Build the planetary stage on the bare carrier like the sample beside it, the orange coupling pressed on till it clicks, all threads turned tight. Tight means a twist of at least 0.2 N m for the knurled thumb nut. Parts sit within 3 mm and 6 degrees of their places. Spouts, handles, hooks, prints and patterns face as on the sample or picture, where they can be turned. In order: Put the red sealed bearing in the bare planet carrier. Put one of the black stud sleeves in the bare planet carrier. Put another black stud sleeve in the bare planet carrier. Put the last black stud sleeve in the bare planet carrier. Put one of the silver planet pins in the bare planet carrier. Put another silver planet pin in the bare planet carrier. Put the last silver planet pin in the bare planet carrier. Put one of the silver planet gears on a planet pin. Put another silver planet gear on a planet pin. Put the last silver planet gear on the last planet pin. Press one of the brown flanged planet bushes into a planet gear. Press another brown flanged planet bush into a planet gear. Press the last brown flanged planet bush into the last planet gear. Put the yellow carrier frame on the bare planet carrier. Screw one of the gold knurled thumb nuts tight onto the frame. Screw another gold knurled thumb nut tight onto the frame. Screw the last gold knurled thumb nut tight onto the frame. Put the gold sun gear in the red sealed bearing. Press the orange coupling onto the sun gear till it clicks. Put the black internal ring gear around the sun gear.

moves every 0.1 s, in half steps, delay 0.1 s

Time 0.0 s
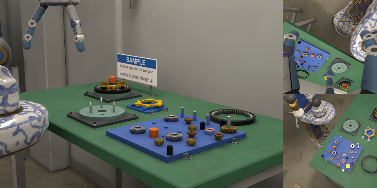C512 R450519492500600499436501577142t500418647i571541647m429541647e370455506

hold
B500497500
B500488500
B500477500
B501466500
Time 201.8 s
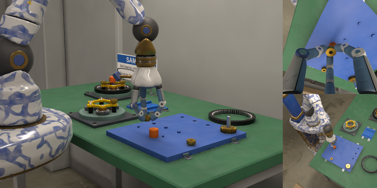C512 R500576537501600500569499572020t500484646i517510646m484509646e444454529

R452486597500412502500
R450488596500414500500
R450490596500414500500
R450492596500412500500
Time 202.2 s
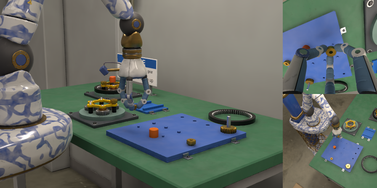C512 R490573557501600499513501599020t500485646i517510646m484510646e439452531

R450492594500412502500
R450494594500414502500
R450496596502414502500
R452498597502412500500
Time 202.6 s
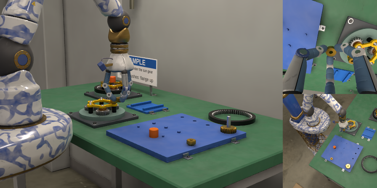C512 R479571577501600499452502588020t500485646i517510646m484510646e437453535

R452498597502412500500
R450500596502414500500e503518543
R450504592500414500500
R458506579500412500500
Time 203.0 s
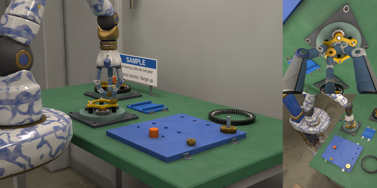C512 R468571600501600499406501535020t500485646i517510646m484510646e438458546

R468508562502412502500
R478512544502412502500
R484514530502418500500
R492510515502448500500
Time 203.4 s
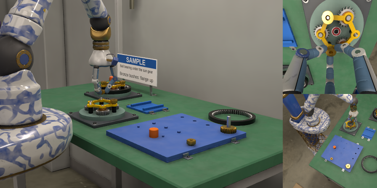C512 R462573611501600499402501480020t500485646i517510646m484510646e441461550

hold
Rt500510495i485492492m513493494
Rt500508496i488494494m510495495
R500500500500498500500
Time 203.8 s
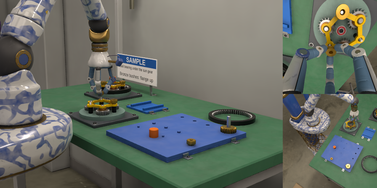C512 R461575613501600500409501458020t500484646i517510646m484510646e443462551

R502502502500486498500i488493494
R503506504500474498500
R501508504500466500500
R500508502500466500500
